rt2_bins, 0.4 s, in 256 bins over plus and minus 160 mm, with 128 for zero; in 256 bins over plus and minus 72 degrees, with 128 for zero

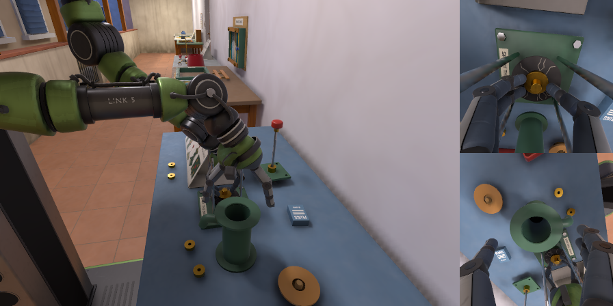R 482 -176 912, 0 0 -100, -93 36 0, 126, tips 0 -73 145, 12 71 147, -12 72 147. L 485 6 796, 0 0 -100, 100 -2 0, 32, tips 0 24 145, 12 -24 147, -12 -24 147. Base. Camera 378 -580 1259, 18 86 -49, 98 -20 1

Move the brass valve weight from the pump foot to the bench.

0 128 128 128 128 128 128 0 128 128 128 128 128 128 128 128 128 128 128 128 128 128 128 209 128 125 128 128 133 129 128 132 129 128 128 128
